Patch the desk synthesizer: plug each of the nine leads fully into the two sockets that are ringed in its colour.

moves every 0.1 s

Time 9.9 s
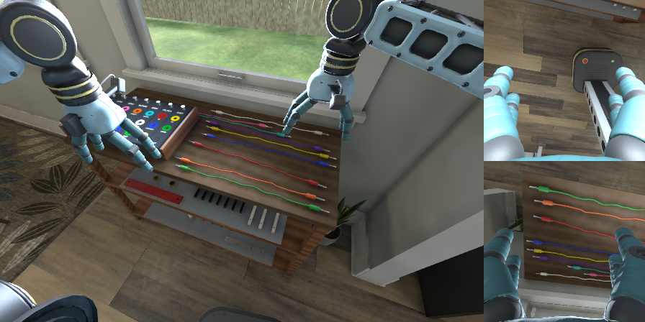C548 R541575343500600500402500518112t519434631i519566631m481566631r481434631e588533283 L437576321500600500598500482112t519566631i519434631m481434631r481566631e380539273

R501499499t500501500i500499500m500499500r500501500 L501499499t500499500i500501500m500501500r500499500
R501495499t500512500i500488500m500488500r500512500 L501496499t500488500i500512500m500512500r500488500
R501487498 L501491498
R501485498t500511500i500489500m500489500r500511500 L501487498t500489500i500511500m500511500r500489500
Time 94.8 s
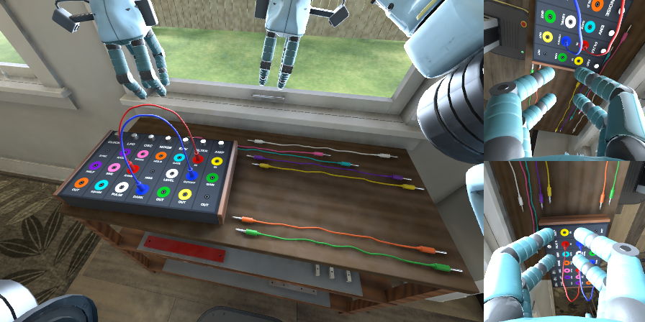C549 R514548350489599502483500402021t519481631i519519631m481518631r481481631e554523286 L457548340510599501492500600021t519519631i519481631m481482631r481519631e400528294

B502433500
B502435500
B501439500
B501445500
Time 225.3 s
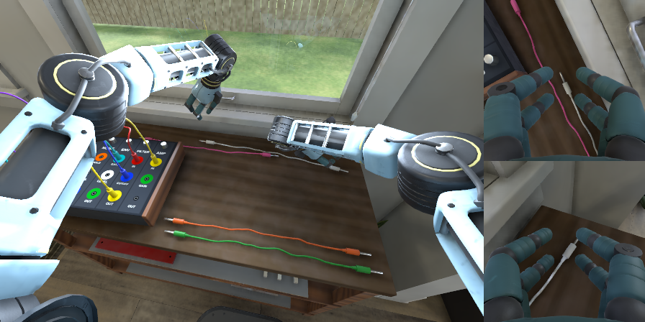C549 R571615361582553519522500403026t519479631i519521631m481521631r481479631e567557293 L464598394463588529561500579025t519521631i519479631m481479631r481521631e444540313

R522526498503506484500
R525533498504506482500
R519533498503505485500
R511528498
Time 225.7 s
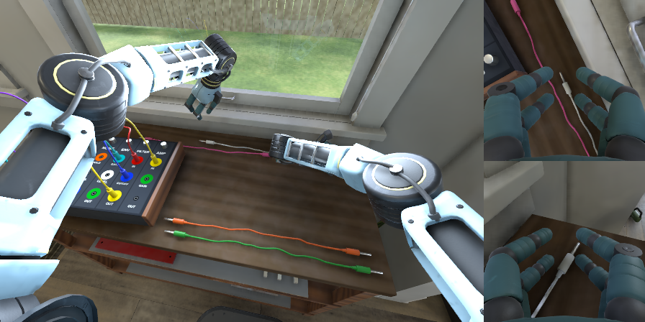C549 R578625361591538514515499401026t519479631i519521631m481521631r481479631e559569292 L465598394463588529561500579025t519521631i519479631m481479631r481521631e444540313

R504518498
hold
hold
R501500498
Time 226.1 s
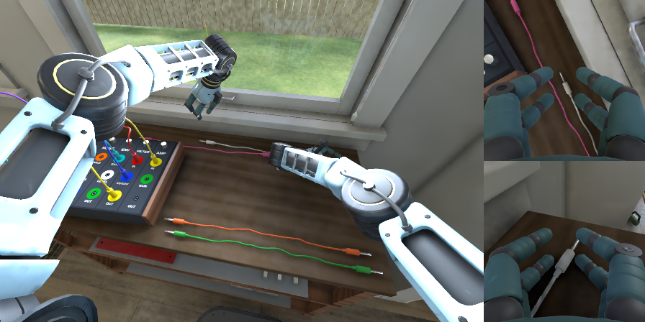C549 R579629361593534513514500401026t519479631i519521631m481521631r481479631e554574291 L465598394463588529561500579025t519521631i519479631m481479631r481521631e444540313

hold
hold
Rt500505500i500496500m500495500r500504500
hold
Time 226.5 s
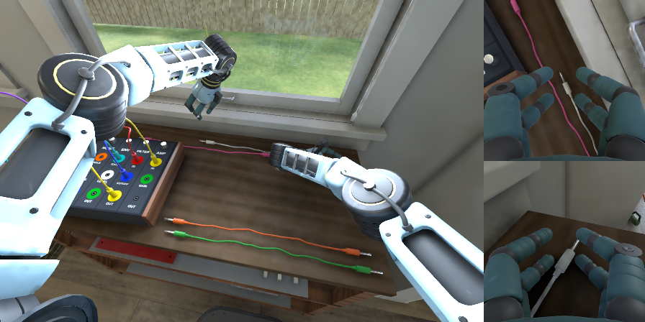C549 R579629361593534514515500401025t519480631i519521631m481521631r481479631e554574291 L465598394463588529561500579025t519521631i519479631m481479631r481521631e445540313

Rt500505500i500496500m500495500
Rt500505500i500496500m500495500r500504500
Rt500505500i500496500m500495500r500504500
Rt500505500i500496500m500495500
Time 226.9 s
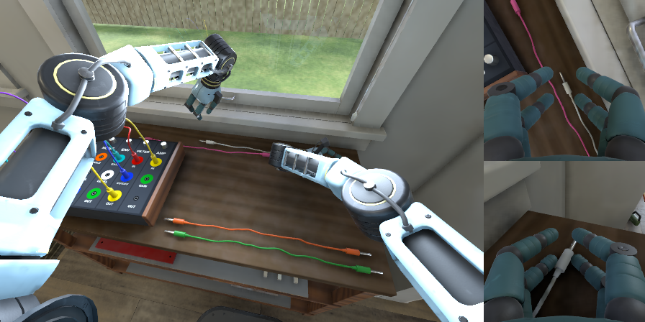C549 R579629361593534514515500401013t519486631i519516631m481515631r481484631e554574291 L465598394463588529561500579025t519521631i519479631m481479631r481521631e444540313

Rt500505500i500496500m500497500r500499500
Rt500505500i500496500m500500499r500499500
Rt500505500i500496500m500500499
Rt500505500i500496500
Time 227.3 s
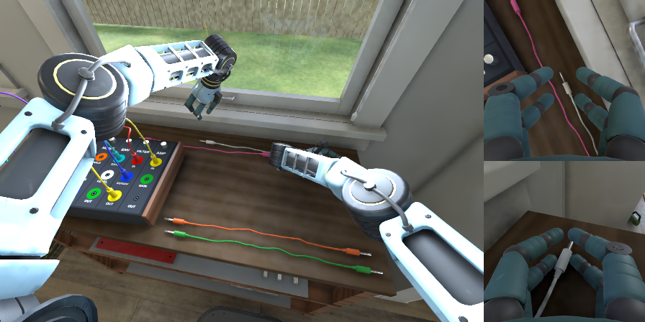C549 R579629361593534514515500401003t519492631i519511631m481514631r481483631e554574291 L465598394463588529561500579025t519521631i519479631m481479631r481521631e444540313

Ri500496500
Ri500496500
Ri500499500r500501500
Rt500510495i500486493m500485494r500516494
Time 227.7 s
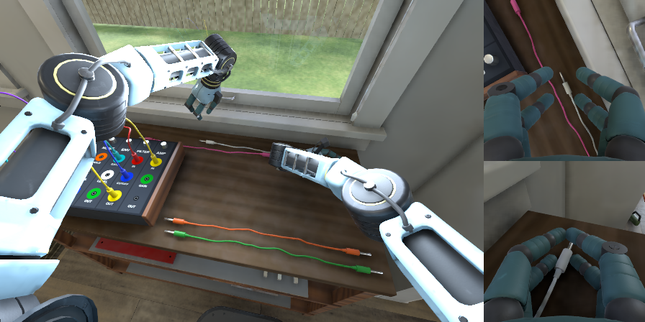C549 R579629361593534514515500401000t519495631i519509631m481514631r481483631e554574291 L465598394463588529561500579025t519521631i519479631m481479631r481521631e444540313

Rt500523486i500468478m500467480r500534481
Rt500526481i500463471m500462473r500538474
Rt500520487i500470480m500470482r500529483
Rt500512492i500480487m500478489r500520490
